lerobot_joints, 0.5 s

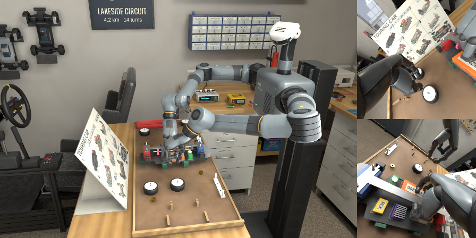R joints 83 39 -81 90 102 -48 -21, 579 60 86, -1 -6 -100, 14 99 -6, 14, tips 17 26 108, 26 67 109, 6 44 72, -13 41 63. L joints 66 86 -76 123 54 -55 67, 589 248 136, 0 0 -100, -100 0 0, 16, tips 17 -31 124, 25 -63 125, 6 -63 124, -13 -40 67. Torso joints 662. Base. Camera 670 1166 737, -10 -91 -41, -99 10 1
{"right_j1.pos": 82.7, "right_j2.pos": 39.3, "right_j3.pos": -81.0, "right_j4.pos": 89.7, "right_j5.pos": 101.5, "right_j6.pos": -48.5, "right_j7.pos": -20.5, "right_grip.pos": 14, "right_thumb_x.pos": 17.0, "right_thumb_y.pos": 25.5, "right_thumb_z.pos": 108.1, "right_index_x.pos": 25.7, "right_index_y.pos": 66.7, "right_index_z.pos": 109.3, "right_middle_x.pos": 5.6, "right_middle_y.pos": 44.5, "right_middle_z.pos": 71.5, "right_ring_x.pos": -13.3, "right_ring_y.pos": 41.1, "right_ring_z.pos": 62.9, "left_j1.pos": 66.3, "left_j2.pos": 85.8, "left_j3.pos": -75.6, "left_j4.pos": 122.8, "left_j5.pos": 54.1, "left_j6.pos": -54.9, "left_j7.pos": 67.1, "left_grip.pos": 16, "left_thumb_x.pos": 16.5, "left_thumb_y.pos": -30.7, "left_thumb_z.pos": 123.7, "left_index_x.pos": 24.9, "left_index_y.pos": -62.7, "left_index_z.pos": 124.6, "left_middle_x.pos": 5.6, "left_middle_y.pos": -62.8, "left_middle_z.pos": 124.4, "left_ring_x.pos": -13.1, "left_ring_y.pos": -40.3, "left_ring_z.pos": 66.7, "t1.pos": 661.5, "forward.pos": 0.0, "left.pos": 0.0, "turn_left.pos": 0.0}

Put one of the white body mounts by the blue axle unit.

{"right_j1.pos": 83.2, "right_j2.pos": 39.7, "right_j3.pos": -80.5, "right_j4.pos": 90.2, "right_j5.pos": 101.8, "right_j6.pos": -49.2, "right_j7.pos": -20.2, "right_grip.pos": 14, "right_thumb_x.pos": 16.9, "right_thumb_y.pos": 24.8, "right_thumb_z.pos": 108.1, "right_index_x.pos": 25.2, "right_index_y.pos": 66.8, "right_index_z.pos": 109.3, "right_middle_x.pos": 5.6, "right_middle_y.pos": 43.5, "right_middle_z.pos": 74.5, "right_ring_x.pos": -13.3, "right_ring_y.pos": 40.6, "right_ring_z.pos": 66.4, "left_j1.pos": 66.3, "left_j2.pos": 85.9, "left_j3.pos": -75.6, "left_j4.pos": 122.9, "left_j5.pos": 54.1, "left_j6.pos": -54.9, "left_j7.pos": 67.2, "left_grip.pos": 16, "left_thumb_x.pos": 16.6, "left_thumb_y.pos": -30.5, "left_thumb_z.pos": 123.6, "left_index_x.pos": 24.8, "left_index_y.pos": -62.7, "left_index_z.pos": 124.6, "left_middle_x.pos": 5.6, "left_middle_y.pos": -63.1, "left_middle_z.pos": 124.4, "left_ring_x.pos": -13.2, "left_ring_y.pos": -40.4, "left_ring_z.pos": 66.6, "t1.pos": 661.5, "forward.pos": -0.1, "left.pos": 0.0, "turn_left.pos": 0.0}
